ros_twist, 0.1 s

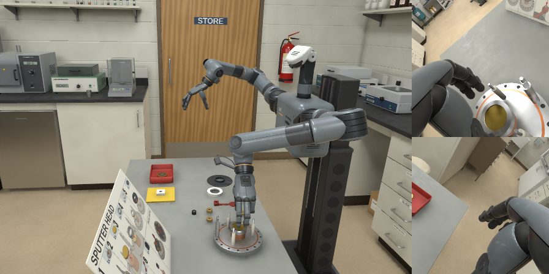R 521 -272 290, 0 -1 -100, 100 0 0, 96, tips 17 -13 122, 29 106 123, 6 107 125, -18 107 121. L 426 466 101, 1 -1 -100, -3 -100 1, 71, tips 17 -3 124, 28 -91 125, 6 -90 125, -13 -40 67. Base. Camera 636 1342 681, -10 -94 -33, -99 10 2

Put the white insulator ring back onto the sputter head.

right_twist: {linear: {x: 0.000, y: 0.000, z: 0.000}, angular: {x: 0.00, y: 0.00, z: 0.00}}
right_gripper: {position: 0.096}
right_thumb: {thumb_x: 0.000, thumb_y: 0.000, thumb_z: 0.000}
right_index: {index_x: 0.000, index_y: 0.000, index_z: 0.000}
right_middle: {middle_x: 0.000, middle_y: 0.000, middle_z: 0.000}
right_ring: {ring_x: 0.000, ring_y: 0.000, ring_z: 0.000}
left_twist: {linear: {x: 0.018, y: -0.180, z: 0.103}, angular: {x: 0.01, y: -0.01, z: 0.60}}
left_gripper: {position: 0.071}
left_thumb: {thumb_x: 0.000, thumb_y: 0.000, thumb_z: 0.000}
left_index: {index_x: 0.000, index_y: 0.000, index_z: 0.000}
left_middle: {middle_x: 0.000, middle_y: 0.000, middle_z: 0.000}
left_ring: {ring_x: 0.000, ring_y: 0.000, ring_z: 0.000}
cmd_vel: {linear: {x: 0.000, y: 0.000}, angular: {z: 0.00}}
